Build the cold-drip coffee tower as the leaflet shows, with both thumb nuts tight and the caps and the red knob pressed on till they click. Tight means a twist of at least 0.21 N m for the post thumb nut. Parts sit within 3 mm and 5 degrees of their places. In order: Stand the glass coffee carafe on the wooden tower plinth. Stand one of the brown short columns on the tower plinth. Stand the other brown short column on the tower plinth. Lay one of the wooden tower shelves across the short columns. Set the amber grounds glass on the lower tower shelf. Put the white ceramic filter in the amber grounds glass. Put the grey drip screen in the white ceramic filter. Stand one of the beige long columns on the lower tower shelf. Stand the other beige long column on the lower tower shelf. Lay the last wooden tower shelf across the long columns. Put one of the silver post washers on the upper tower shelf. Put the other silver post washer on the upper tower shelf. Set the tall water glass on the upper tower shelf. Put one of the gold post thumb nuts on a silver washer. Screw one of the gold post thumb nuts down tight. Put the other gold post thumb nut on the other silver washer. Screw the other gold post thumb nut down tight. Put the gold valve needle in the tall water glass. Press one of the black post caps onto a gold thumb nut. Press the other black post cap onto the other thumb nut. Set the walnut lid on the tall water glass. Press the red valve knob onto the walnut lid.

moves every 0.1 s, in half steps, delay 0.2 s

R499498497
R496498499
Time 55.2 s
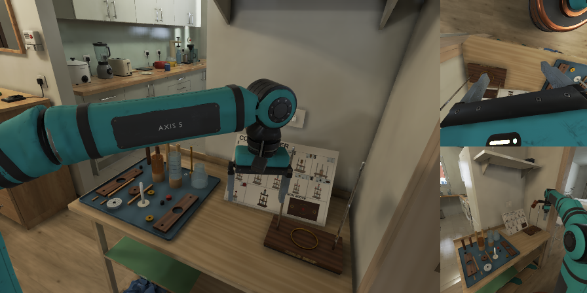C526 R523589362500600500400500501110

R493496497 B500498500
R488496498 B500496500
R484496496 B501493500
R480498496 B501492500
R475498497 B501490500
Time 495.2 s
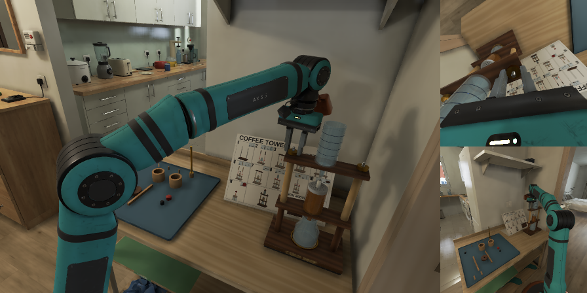C526 R557580410500600500434500575029

hold
hold
hold
R499498497500500500500
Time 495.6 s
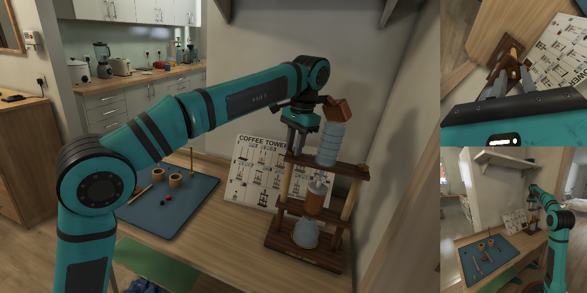C526 R557580410500600500458500591029

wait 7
R499496497500500500510
R499496497500500500509
hold
R496496499
R496496499501492498500
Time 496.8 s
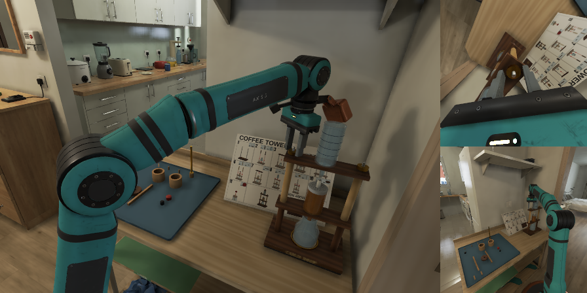C526 R557580410500600500458500591038

R496496499501456498500
R497496497500416500500
R497498497500388500500
R499498497500378500500
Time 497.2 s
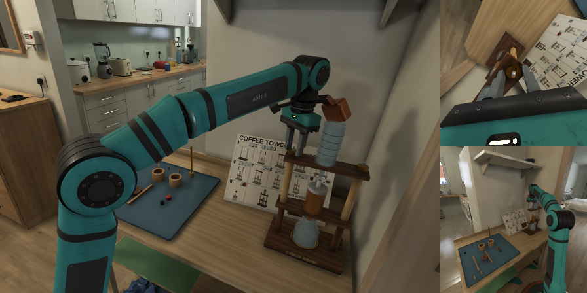C526 R557580410501600501446500584038

R497498497500378500500
R497496497500378500500
R496496499500378500500
R498496499500378500500
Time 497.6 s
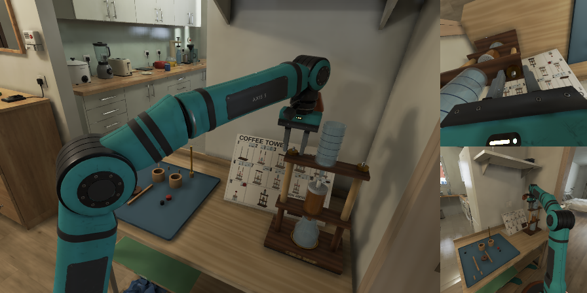C526 R557580410500600500404500526038

R498496499500378500500
R499498497500380500500
R497498497500380500500
R497498497499378502500
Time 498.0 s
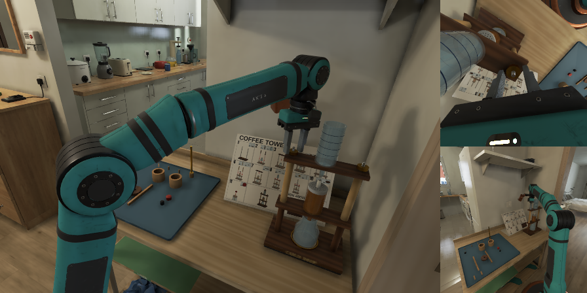C526 R557580410500600500411500454038

R497496497499378502500
R499498497499388502500
R499498497500424500500
hold
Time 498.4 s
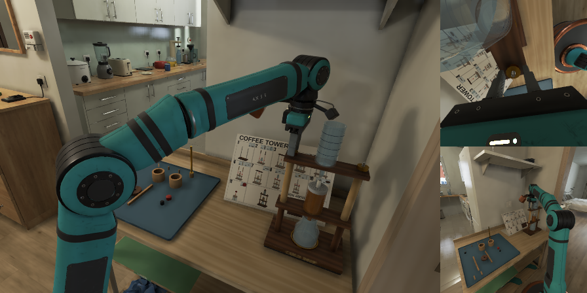C526 R557580410500600500466500406038

hold
hold
R498496499500502500481
hold
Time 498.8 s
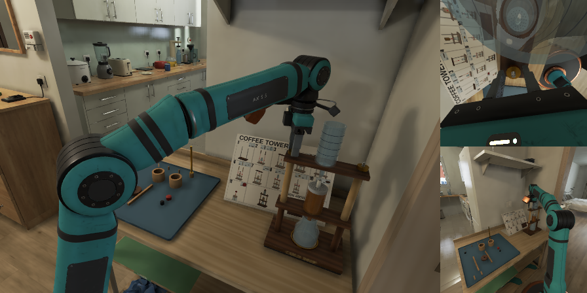C526 R557580410500600500490500400038

R497496497500500500500
hold
hold
R497496497500510500500
R496496499500524500500
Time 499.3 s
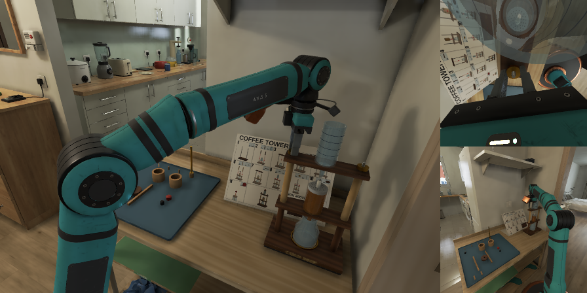C526 R557580410500600500490500400027

R496496499500538500500
R496496499500544500500
R496496499500546500500
R499496497500546500500
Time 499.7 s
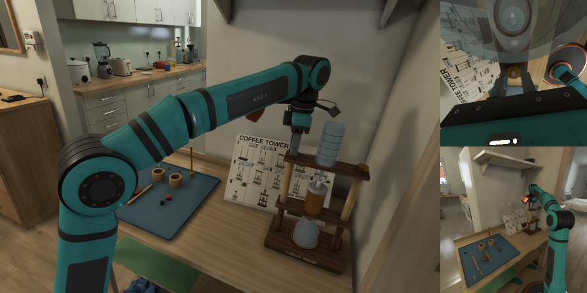C526 R557580410500600500472500404027

R499496497500540500500
R499496497500530500500
R496496499500520500500
R496496499500516500500
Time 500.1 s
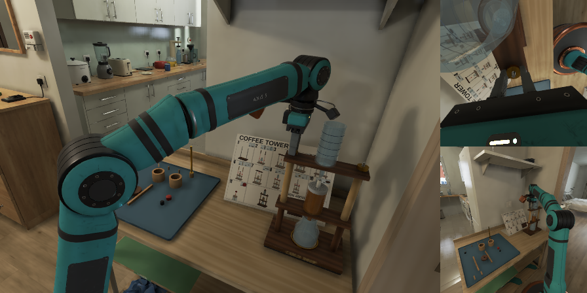C526 R557580410500600500450500414027

R496496499500516500500
R498496499500516500500
R497496497500500500500
hold
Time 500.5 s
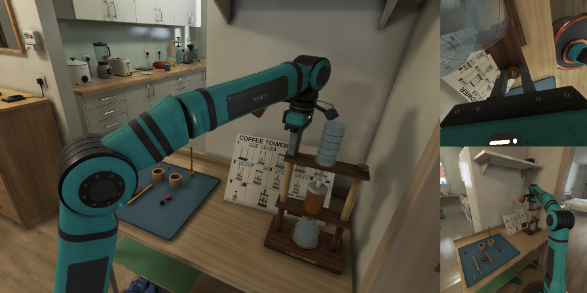C526 R557580410499600500442500418027

hold
hold
hold
R496496499500498500511
hold
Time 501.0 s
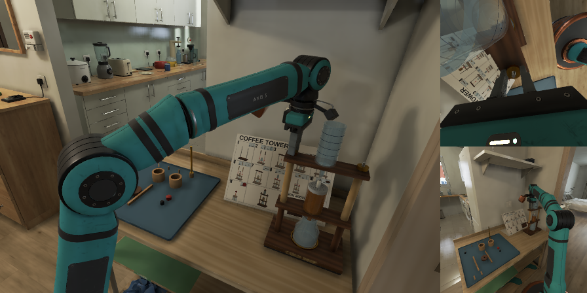C526 R557580410499600500444500417027

hold
R499498497
hold
R499498497
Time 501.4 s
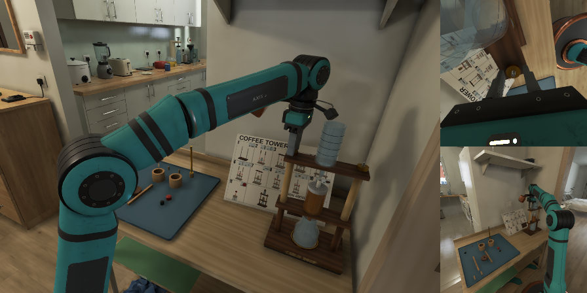C526 R557580410499600500444499417038

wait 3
R496496499
R485492505499500497500
R473488515498498495500
R451484532497498492500
R434484547494496489500
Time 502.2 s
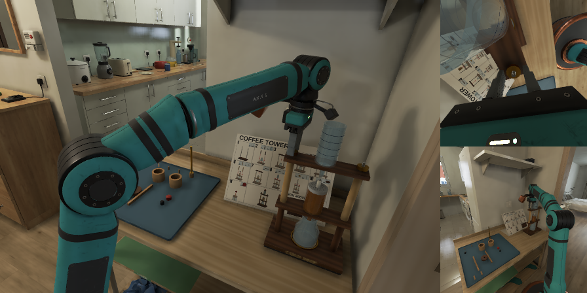C526 R556580410500600499444499417038

R420494563491496486500
R413508576489494483500
R412520582488494480500
R414528583489492479500
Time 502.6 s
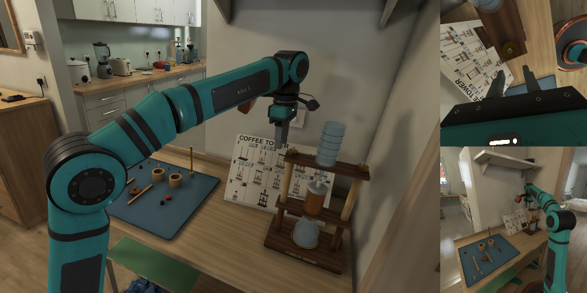C526 R545578419507600495446499416038

R416534583489492479500
R416538583489494479497
R418540584491494479500
R418542584491494479497
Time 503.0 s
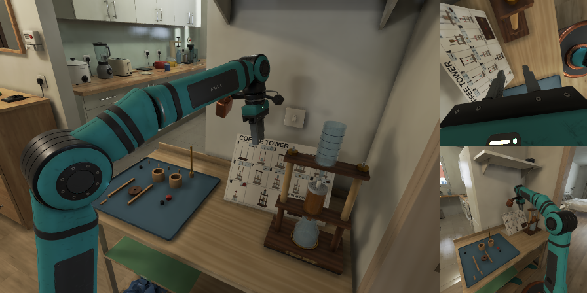C526 R531584434520597488450500414038

R421542583491492479500
R419542582489492479500
R419540582491492479500
R418542584491494479495
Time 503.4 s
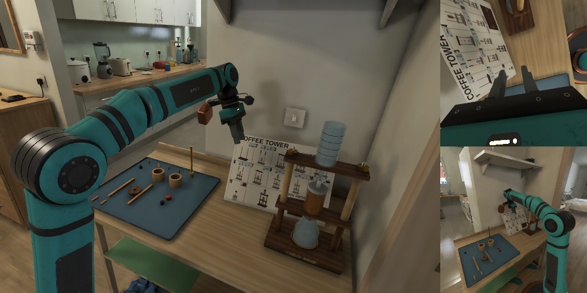C526 R517592450533593482453500412032

R418542584491494479500
R420544585491494479500
R420542585491492479500
R420540585491492479500
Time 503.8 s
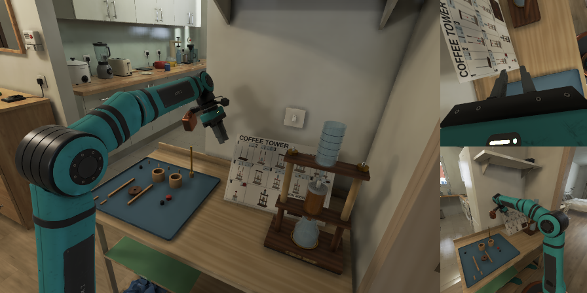C526 R503600465546586478456500410027

R418540584492492477500
R418542584492494477500
R419542582492494477500
R421542581491494479500
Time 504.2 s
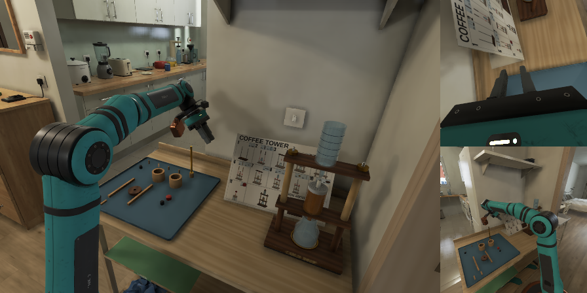C526 R489607480558577475460500408027

R429540571493494480500
R438534560494494483500
R455526543496496488500
R468516528498498493500
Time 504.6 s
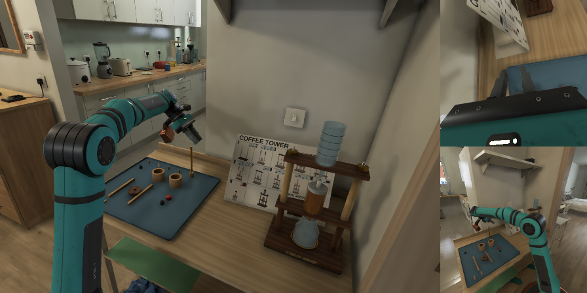C526 R476615494568568473464500407027

R484508513499498497500
hold
hold
hold
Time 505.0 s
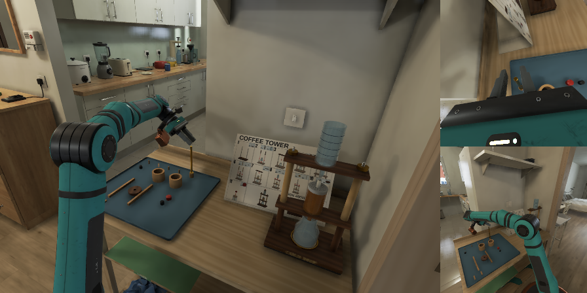C526 R471618500572564474465500406027

hold
hold
R502498501
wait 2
R501498498
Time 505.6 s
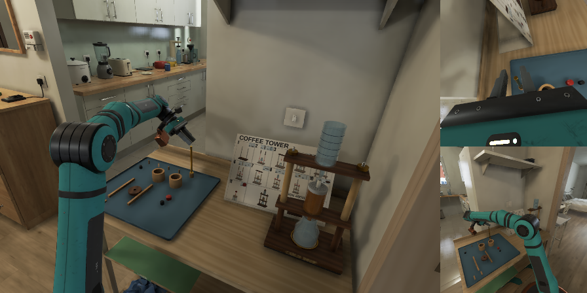C526 R471618500572564474466500406027

hold
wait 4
R499506497
R497516497
R497532497
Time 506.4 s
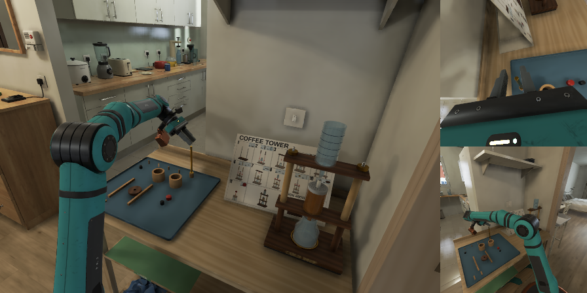C526 R471618500572564474466500406027

R499540497
R499540497
R501530498
R499516497
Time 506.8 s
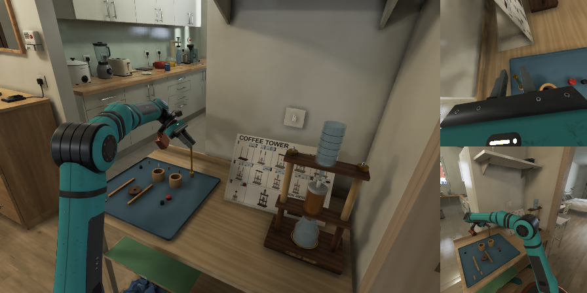C526 R471624500572564474466500406027

hold
hold
hold
R501496498500500500473
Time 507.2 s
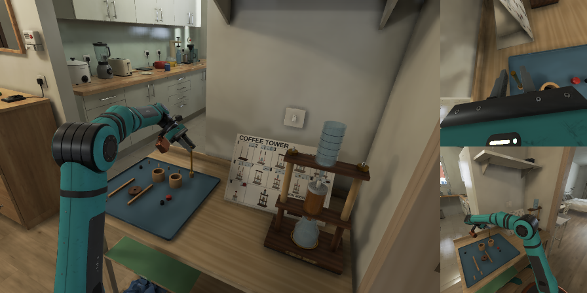C526 R471627500572564474465500406027

hold
hold
R499498497
hold
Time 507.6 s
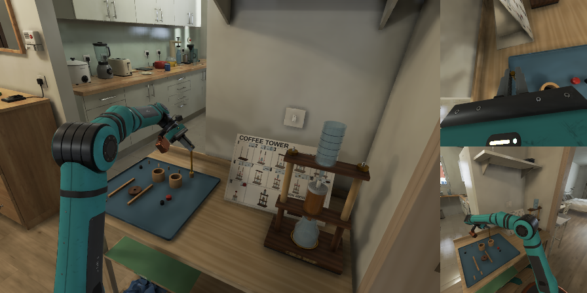C526 R471627500572564474465500406009

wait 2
R498480499
R501462498
R502438494
R509422488
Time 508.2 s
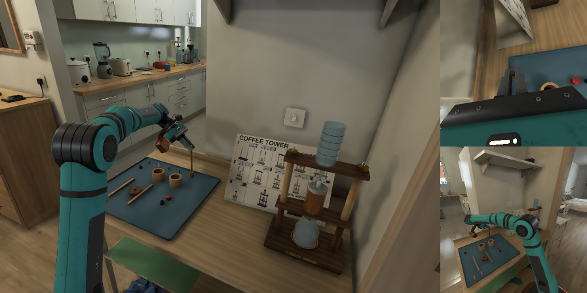C526 R471625500572564474466500406009

R525408473
R543400456
R559398441501500498500
R567402434
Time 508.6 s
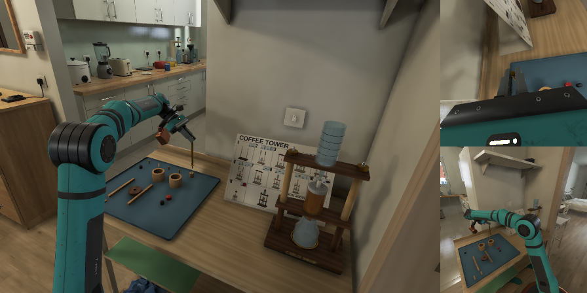C526 R474611496572565474466500406009

R570404431
R571406429501498498500
R571406427
R573408428
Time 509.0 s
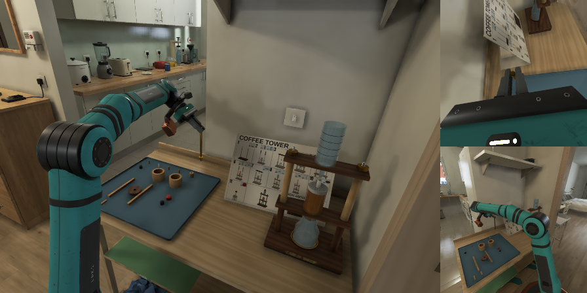C526 R486594485572564474466500406009

R573408428501498498500
R573408428
R572408425
R572408425499500497500
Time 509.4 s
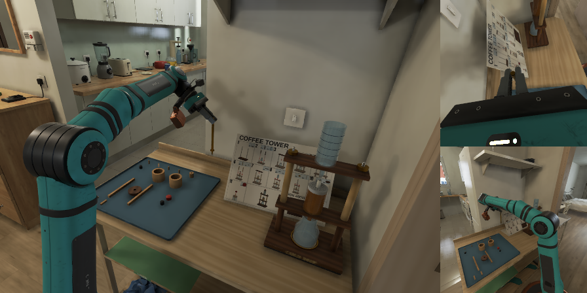C526 R500578472573564475467501406009

R574412426
R574412426500498496500
R574410426
R574410426
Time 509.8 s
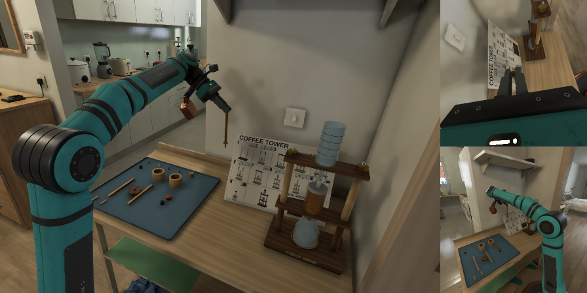C526 R513563459573564475468501405009

R574412426
R574412426
R573412423501498498500
R573412423
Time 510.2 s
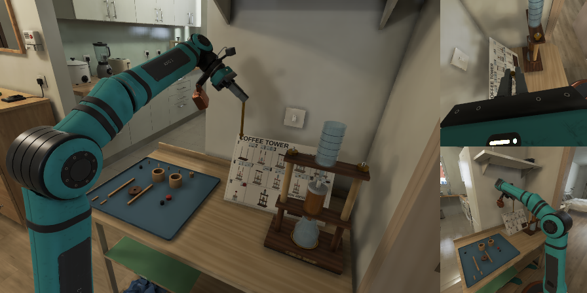C526 R526548446574563476468501405009

R574414421501498496500
R575414422
R577416423500500496500
R579416423
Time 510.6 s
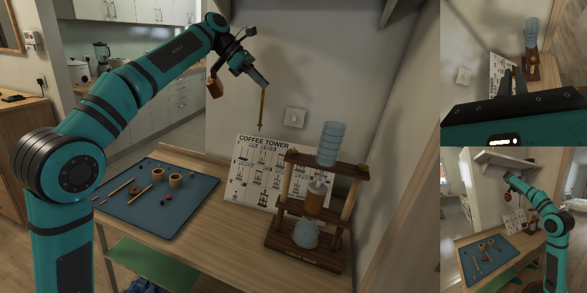C526 R540533433575563478470502405009

R583418425498502495500
R585420426498502495500
R587422426496502494500
R587424424496504494500
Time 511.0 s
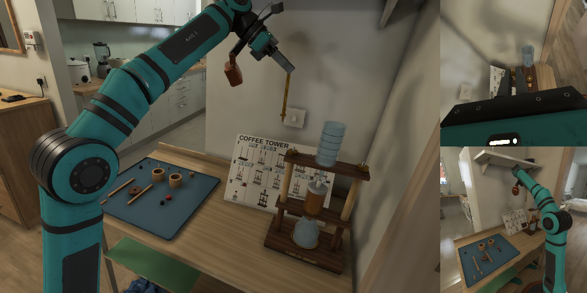C526 R554519420575562477470502405009

R589434425
R588446429497506497500
R578472436498506499500
R563500447499506504500
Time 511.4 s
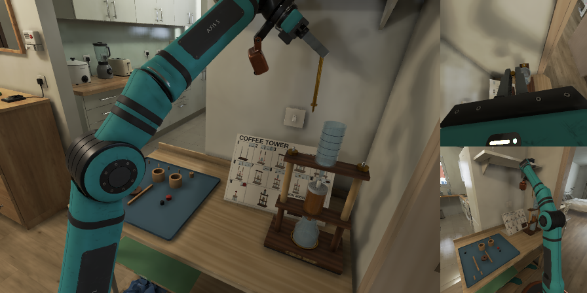C526 R570508407576560475468501405009

R546538460502506507500
R528568472503504508500
R515600484503502508500
R503616493
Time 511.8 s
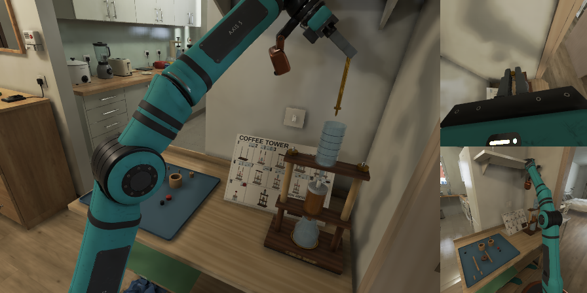C526 R580512400573562472465500406009

R497616497
R496602499
R494576498
R496550499
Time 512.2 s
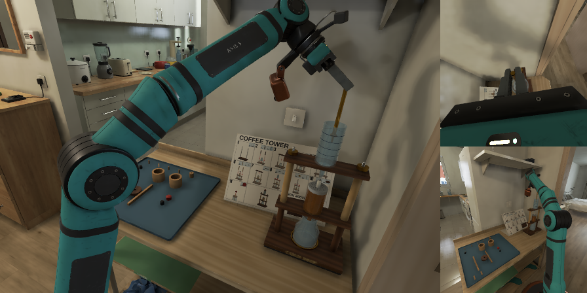C526 R581532399572564472464500407009

R496524499
R496508499
hold
hold
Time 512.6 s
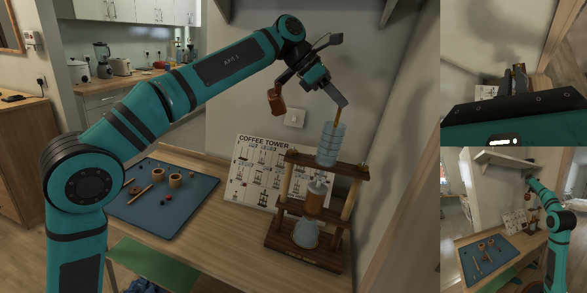C526 R581539399572564473465500406009

hold
hold
hold
R497496497
R495496496
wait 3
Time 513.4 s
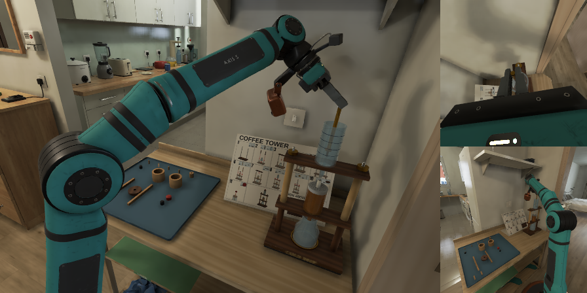C526 R581539399572564473465500406009

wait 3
R496498499
R496502499
R496508499
R499510497
R499510497
R499510497
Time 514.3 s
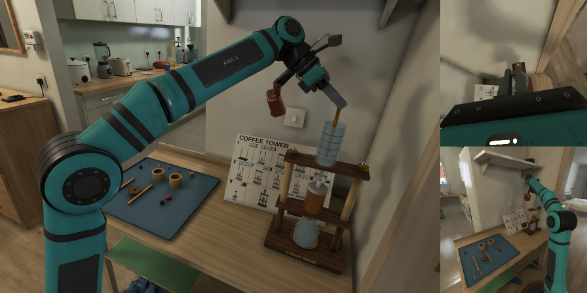C526 R580541399572564473465500406009

R496510499
R496510499
R496510499
R497510497
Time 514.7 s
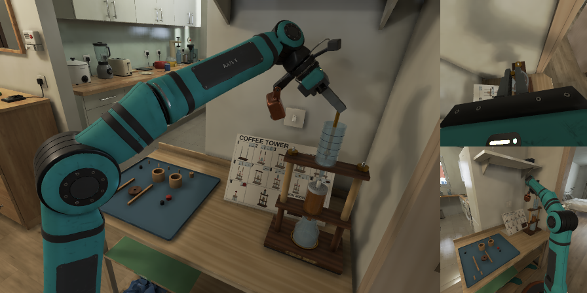C526 R581543399572564473465500406009

R497510497
R497510497
R498508499
R498508499
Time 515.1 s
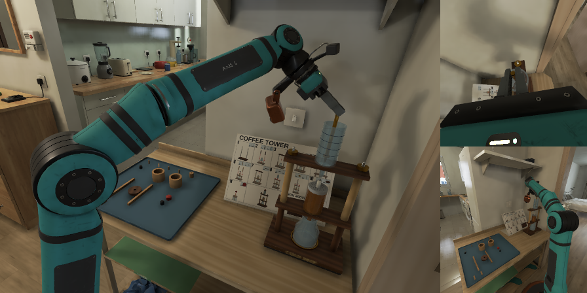C526 R580545399572564473465500406009

R497508497
R497510497
R497508497
hold
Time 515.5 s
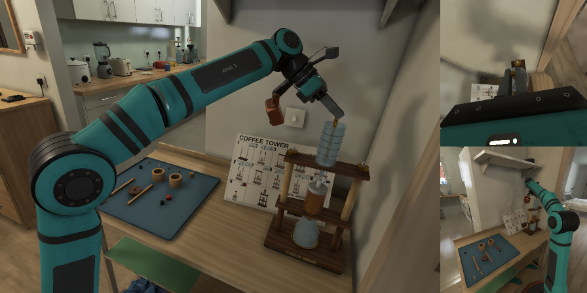C526 R581547399572564473465500406009

hold
hold
R497498497500500500514
hold
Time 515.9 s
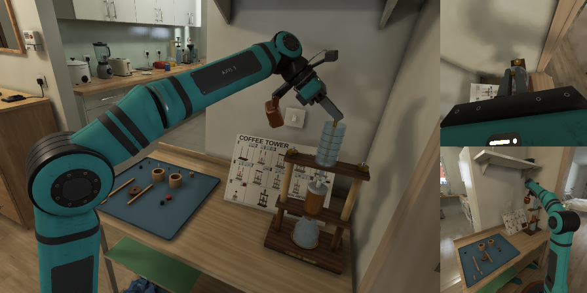C526 R581548399572564473465500406009

R497496497
hold
hold
hold
